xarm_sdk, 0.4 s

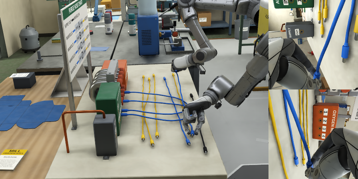R 534 -252 82, 14 -81 -57, 99 16 3, 1, tips 17 39 134, 17 63 135, 7 49 67, -11 46 60. L 539 482 82, 15 80 -58, -99 15 -3, 1, tips 16 -38 134, 17 -62 135, 7 -48 67, -11 -47 60. Base. Camera 703 1627 724, 4 -93 -37, -100 -2 -5
right.set_servo_cartesian([533.7, -252.4, 81.7, 177.2, 55.0, 96.6])
right.set_gripper_position(10)
right.move_thumb(16.6, 38.9, 134.3)
right.move_index(17.0, 63.4, 135.2)
right.move_middle(7.2, 49.2, 66.8)
right.move_ring(-11.0, 46.4, 60.0)
left.set_servo_cartesian([539.0, 482.3, 81.8, -176.6, 54.6, -96.1])
left.set_gripper_position(12)
left.move_thumb(16.4, -37.8, 134.3)
left.move_index(17.1, -62.4, 134.9)
left.move_middle(7.4, -48.4, 67.4)
left.move_ring(-10.8, -47.2, 59.7)
base.move(0.0, 0.0, 0.0)

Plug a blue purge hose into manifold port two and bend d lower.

right.set_servo_cartesian([594.9, -240.1, 85.1, 178.1, 53.7, 114.3])
right.set_gripper_position(0)
right.move_thumb(19.6, 69.4, 121.3)
right.move_index(22.6, 33.9, 121.0)
right.move_middle(7.2, 48.8, 67.2)
right.move_ring(-11.0, 45.8, 60.2)
left.set_servo_cartesian([600.5, 466.2, 85.3, -177.9, 54.0, -114.1])
left.set_gripper_position(0)
left.move_thumb(19.5, -67.5, 121.7)
left.move_index(22.7, -34.7, 121.4)
left.move_middle(7.3, -47.9, 68.3)
left.move_ring(-10.7, -46.8, 60.1)
